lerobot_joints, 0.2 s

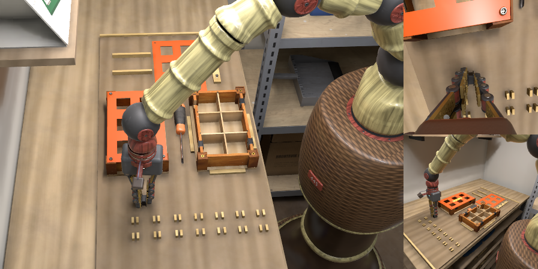R joints 11 30 34 75 0 41 108, 659 -121 37, 0 0 -100, -87 49 0, 12. Torso joints 299. Base. Camera 978 623 1208, -35 -55 -75, -87 48 5
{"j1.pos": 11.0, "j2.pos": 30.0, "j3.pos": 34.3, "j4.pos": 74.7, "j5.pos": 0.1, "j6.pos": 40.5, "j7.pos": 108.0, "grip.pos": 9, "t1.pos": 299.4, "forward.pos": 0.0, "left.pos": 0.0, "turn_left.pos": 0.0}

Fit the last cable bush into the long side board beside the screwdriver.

{"j1.pos": 11.0, "j2.pos": 28.6, "j3.pos": 33.8, "j4.pos": 75.3, "j5.pos": 0.1, "j6.pos": 41.9, "j7.pos": 108.0, "grip.pos": 0, "t1.pos": 299.5, "forward.pos": 0.2, "left.pos": 0.0, "turn_left.pos": 0.0}
